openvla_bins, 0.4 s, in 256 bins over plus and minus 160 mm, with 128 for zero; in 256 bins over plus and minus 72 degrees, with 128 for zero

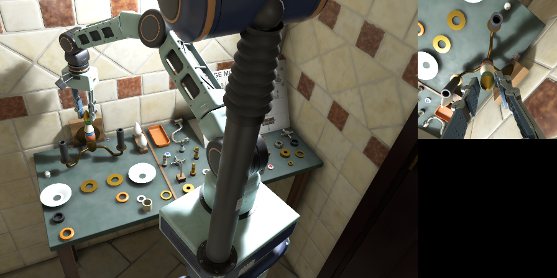R -428 -88 1302, -9 74 66, -97 -23 12, 32. Base. Camera 1049, 9 -74 -67

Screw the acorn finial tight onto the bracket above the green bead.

128 128 128 127 134 133 35 128 128 128
